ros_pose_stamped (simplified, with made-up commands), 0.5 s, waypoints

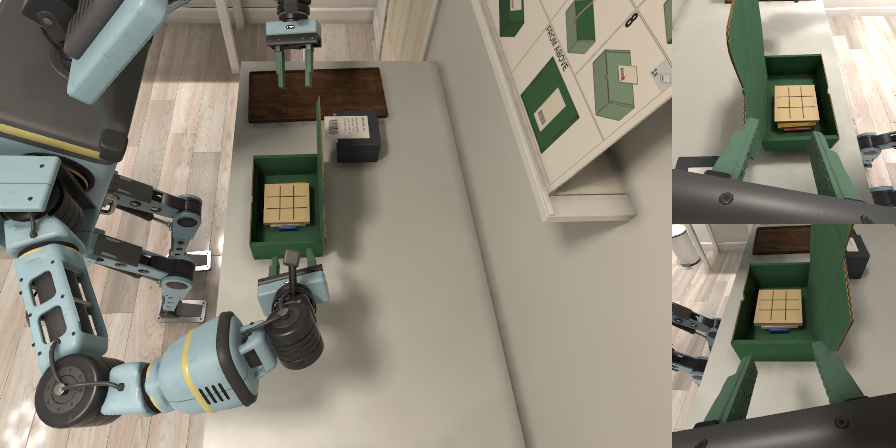R 513 -332 184, -4 82 -57, 98 15 15, 56. L 523 64 252, -1 -77 -64, -97 17 -18, 50. Base. Camera 554 -651 898, 5 48 -87, 100 -5 3
right_pose: {position: {x: 0.5130, y: -0.3319, z: 0.1844}, orientation: {x: -0.549, y: -0.696, z: -0.349, w: 0.305}}
right_gripper: {position: 0.0555}
left_pose: {position: {x: 0.5232, y: 0.0639, z: 0.2515}, orientation: {x: 0.551, y: -0.718, z: 0.332, w: 0.265}}
left_gripper: {position: 0.0497}
base: {forward: 0.0000, left: 0.0000, turn_left: 0.000}

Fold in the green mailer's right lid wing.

right_pose: {position: {x: 0.5754, y: -0.3384, z: 0.1926}, orientation: {x: -0.599, y: -0.608, z: -0.364, w: 0.372}}
left_pose: {position: {x: 0.5542, y: 0.0612, z: 0.2723}, orientation: {x: 0.620, y: -0.607, z: 0.359, w: 0.345}}
base: {forward: 0.0001, left: -0.0003, turn_left: 0.000}
